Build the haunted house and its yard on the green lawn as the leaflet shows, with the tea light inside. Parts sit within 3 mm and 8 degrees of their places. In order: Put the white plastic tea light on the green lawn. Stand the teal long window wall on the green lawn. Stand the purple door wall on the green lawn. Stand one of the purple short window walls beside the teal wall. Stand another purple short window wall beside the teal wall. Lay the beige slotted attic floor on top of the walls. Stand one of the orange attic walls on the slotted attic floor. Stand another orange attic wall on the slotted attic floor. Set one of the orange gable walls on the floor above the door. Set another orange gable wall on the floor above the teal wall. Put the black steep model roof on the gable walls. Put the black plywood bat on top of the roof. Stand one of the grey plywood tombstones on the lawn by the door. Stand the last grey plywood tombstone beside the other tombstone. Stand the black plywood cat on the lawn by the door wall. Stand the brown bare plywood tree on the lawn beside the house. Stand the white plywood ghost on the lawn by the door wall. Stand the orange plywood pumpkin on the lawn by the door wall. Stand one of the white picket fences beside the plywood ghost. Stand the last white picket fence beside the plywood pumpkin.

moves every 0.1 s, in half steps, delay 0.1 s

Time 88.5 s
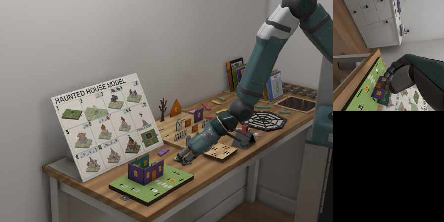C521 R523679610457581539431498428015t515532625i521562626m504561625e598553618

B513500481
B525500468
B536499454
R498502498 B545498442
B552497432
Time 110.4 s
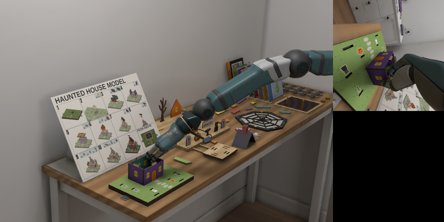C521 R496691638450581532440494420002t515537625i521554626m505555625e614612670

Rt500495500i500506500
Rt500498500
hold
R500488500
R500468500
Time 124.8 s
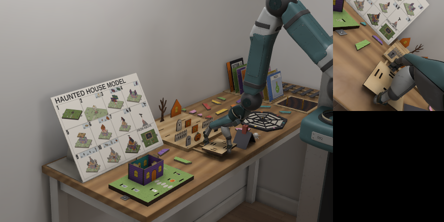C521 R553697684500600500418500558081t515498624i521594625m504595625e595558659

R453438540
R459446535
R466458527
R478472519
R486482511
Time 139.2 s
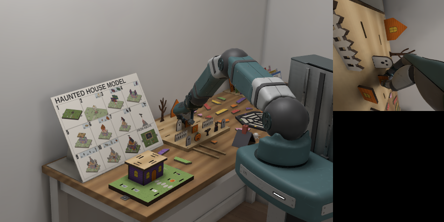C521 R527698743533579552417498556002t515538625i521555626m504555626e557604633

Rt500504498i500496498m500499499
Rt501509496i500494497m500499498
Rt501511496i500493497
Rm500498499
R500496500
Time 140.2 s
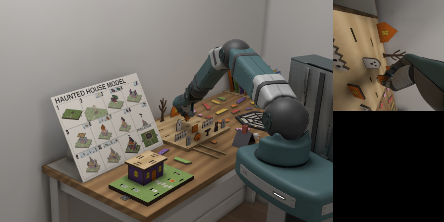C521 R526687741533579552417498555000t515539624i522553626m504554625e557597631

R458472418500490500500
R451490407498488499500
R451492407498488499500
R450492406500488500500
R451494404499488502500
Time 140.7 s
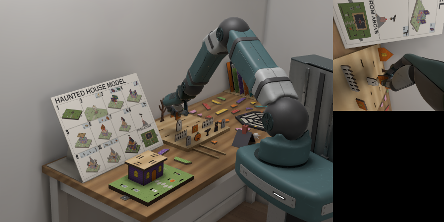C521 R514681720528578555412498547000t515539624i522553626m504554625e553578622

R451494404498486499500
R451494407498486499500
R450494406500484500500
R450494406500484500500
R448494404500484500500
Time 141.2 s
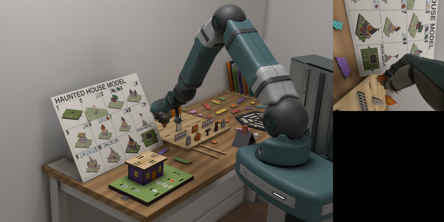C521 R502679695520578559406498535000t515539624i522553626m504554625e547568612

R450494406497484500500
R450494406497484500500t502509497m501496498
R450492406500482500500
R448494404500480500500
R448494404500480500500
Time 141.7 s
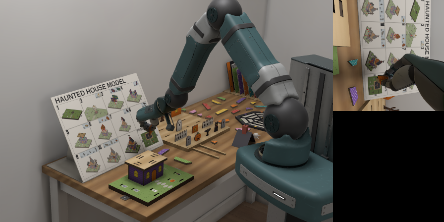C521 R489678672511578561402498520000t516539624i522553626m505554625e543560602

R448494404499480502500
R449492403499480502500
R451494404498480499500
R451494404498480499500
R448494404500478500500
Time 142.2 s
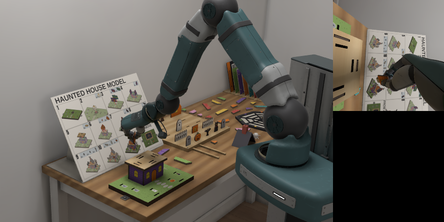C521 R476676648500579562400498503000t516539624i522553626m505554625e538556591

R450492406500478500500
R458494421499482502500
R467496437499486502500
R477498459499490502500
R484498473
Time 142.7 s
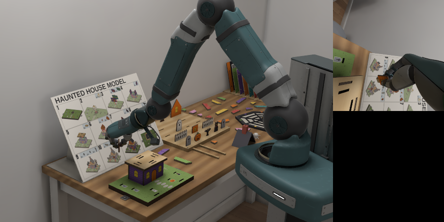C521 R466674628490579561401498487000t516539624i522553626m505554625e535554582

R492498485
R498500493500498500500
R500500497
hold
hold
B494500506
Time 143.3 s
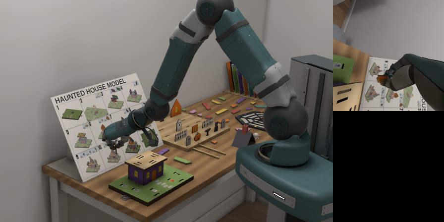C521 R464674625489579561401498485000t516539624i522553626m505554625e534553580

B483500517
Ri498492497m500497499 B470499531
R504498501 B458498544
B449497553
B441497560
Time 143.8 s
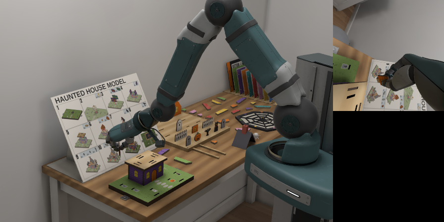C521 R469674621484579560403498478000t516539624i521553626m505554625e542553581

R500500500 B436496565
B432496570
B432495570
B433496568
B437496563
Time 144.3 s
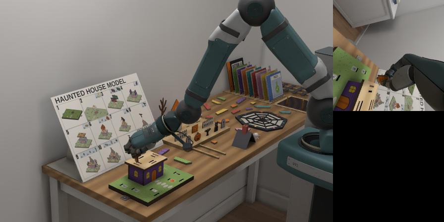C521 R484674610471579554411497455000t516539624i520553626m505554625e564553588

B444497556
B453497549
B463498537
B475499524
R498500501 B487499511
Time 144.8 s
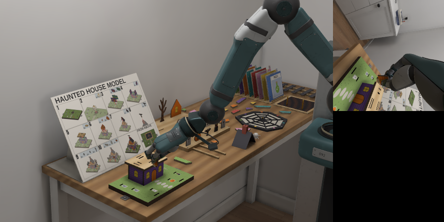C521 R498674603461579547421497439000t516539624i520553626m505554625e581553598

B493499503
B489499498
R501500502 B478500494
B466500490
B455500486
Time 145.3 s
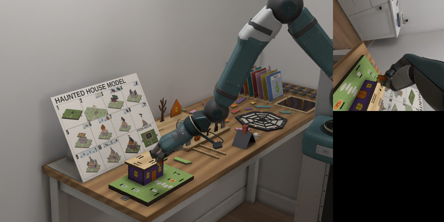C521 R502674608460579547422498438000t516539624i520553626m505554625e585553604

B447500484
B440501481
B434501480
B430501480
B429501480
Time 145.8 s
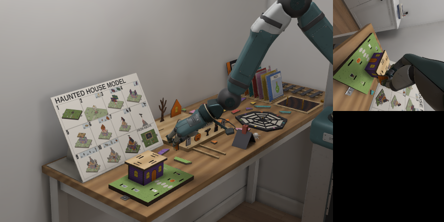C521 R516674639463579549419498442000t516539624i520553626m505554625e598553631

R500500500 B430501479
B431501480
B436501481
B442501483
B449501485
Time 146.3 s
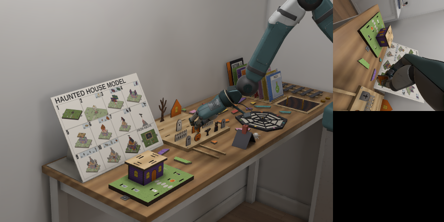C521 R536674679466579551415497447000t516539624i520553626m505554625e617553665

R499500498 B457501488
B467501490
B478501494
B490501498
hold
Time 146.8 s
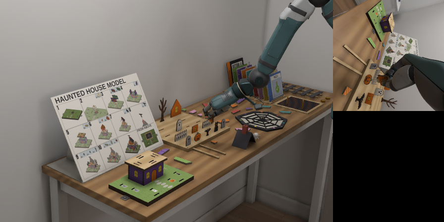C521 R548674701468579553413497451000t516539624i520553626m505554625e629553684

hold
R486500482500496500500 B500500500
R471500463500492500500
R454500439499488503500i500493498m500498499
R442502422499484503500
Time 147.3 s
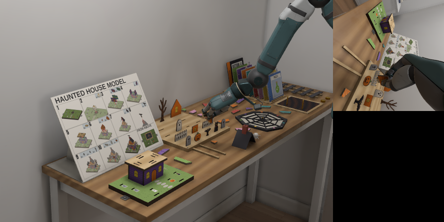C521 R546674698467579552414497449000t516539624i520553626m505554625e629554683

R436502414499482503500
R435500412499484503500
R435502412498484501500
R434502410498484501500
R435500412499486503500
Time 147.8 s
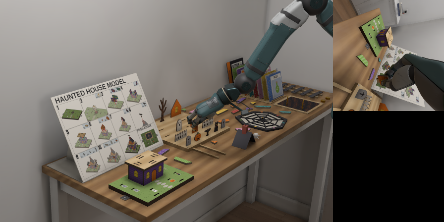C521 R530675678459578546422496437000t516539624i521553626m504554625e622560675

R437500411497486504500
R436500409499486503500
R436502409499486503500
R435502412499488503500
R435502412497490504500
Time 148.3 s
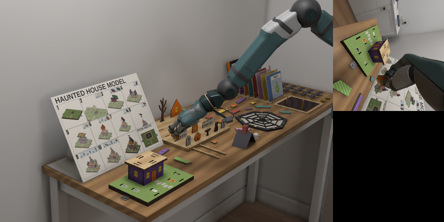C521 R512675656452578540431494428000t516539624i521553626m504554625e615569666

R437500411497490504500
R437500411499490503500
R435500412499490503500
R439502415499490503500
R448504428499492503500
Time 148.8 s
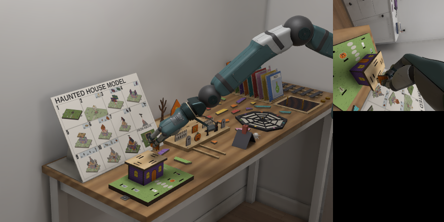C521 R495675634447578535438492422000t516539624i521553626m504554625e609583657

R461504444498494501500
R476510463
R487514480
R495514491
R498508496499500503500
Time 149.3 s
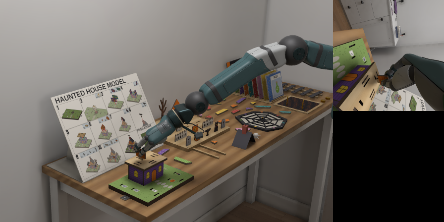C521 R486677621446578532441492420000t516539624i521553626m504554625e605597652

hold
hold
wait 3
R501500502
hold
hold
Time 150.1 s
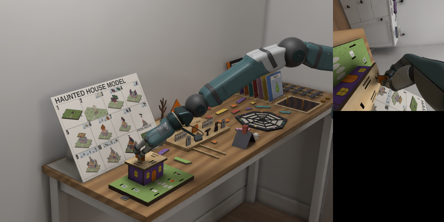C521 R486679621445577531441491420000t516539624i521553626m504554625e605598652

hold
R499500498
R497500495498500501500
R497502495497502499500
R498504496
R500506500500500500500
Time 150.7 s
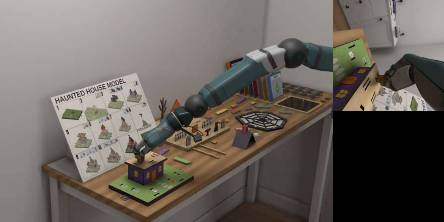C521 R485679620445578531441490420000t516539624i521553626m504554625e605599652

R500508500
R500508500
R500508500
R500510500
R500510500
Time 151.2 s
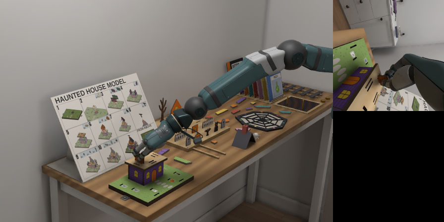C521 R485681620445578531441490420000t516539624i521553626m504554625e604600652

hold
hold
hold
hold
Rt501505499i500496499m500499500
Rt501500500i500499500m500499500
